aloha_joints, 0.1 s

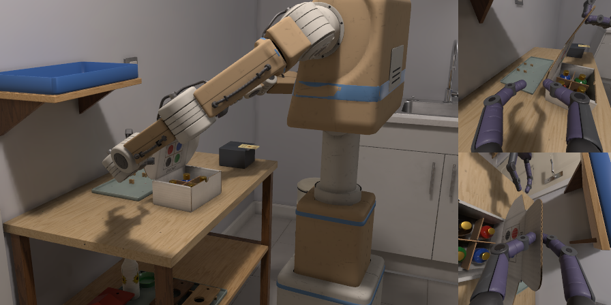R joints 41 27 -60 104 -20 -35 81, 495 -8 259, 63 64 -43, 57 -1 82, 0, tips 0 -5 144, 0 9 146. L joints 48 37 -77 54 -7 41 141, 545 183 173, 48 -84 -25, -87 -49 0, 27, tips 0 22 146, 0 -22 147. Torso joints 649. Base. Camera -294 1259 574, 43 -86 -27, -89 -45 0
[0.843, 0.638, -1.346, 0.941, -0.120, 0.712, 2.454, 0.22, 0.000, 0.022, 0.146, 0.000, -0.022, 0.147, 0.719, 0.469, -1.051, 1.809, -0.347, -0.607, 1.419, 0.00, 0.000, -0.005, 0.144, 0.000, 0.009, 0.146, 0.649, 0.000, 0.000, 0.000]

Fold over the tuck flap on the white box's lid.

[0.846, 0.634, -1.347, 0.933, -0.121, 0.715, 2.454, 0.22, 0.000, 0.022, 0.146, 0.000, -0.022, 0.147, 0.603, 0.469, -1.133, 1.772, -0.020, -0.508, 1.088, 0.00, 0.000, 0.005, 0.138, 0.000, -0.015, 0.132, 0.649, 0.000, 0.000, 0.000]
